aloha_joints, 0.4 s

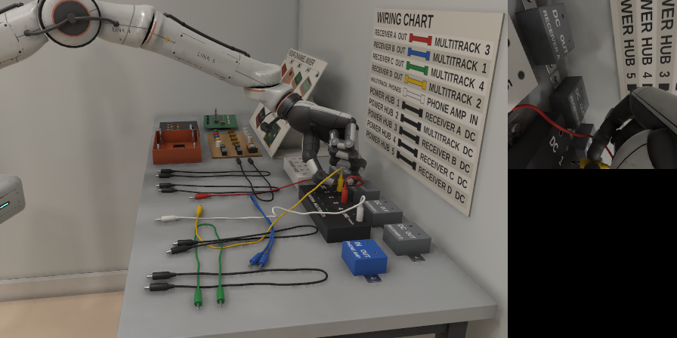R joints -37 62 53 -83 59 24, 822 332 58, 27 -65 -71, 93 37 2, 0, tips 23 54 155, 27 80 158, 9 64 88, -15 61 79, -31 60 72. Torso joints 449. Base. Camera 839 -590 422, -20 92 -34, 98 21 0
[-0.651, 1.087, 0.930, -1.440, 1.037, 0.412, 0.00, 0.023, 0.054, 0.155, 0.027, 0.080, 0.158, 0.009, 0.064, 0.088, -0.015, 0.061, 0.079, -0.031, 0.060, 0.072, 0.449, 0.000, 0.000, 0.000]

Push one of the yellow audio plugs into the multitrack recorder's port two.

[-0.651, 1.091, 0.933, -1.444, 1.034, 0.419, 0.00, 0.027, 0.069, 0.147, 0.029, 0.064, 0.149, 0.009, 0.064, 0.089, -0.015, 0.061, 0.079, -0.031, 0.059, 0.073, 0.448, 0.000, 0.000, 0.000]
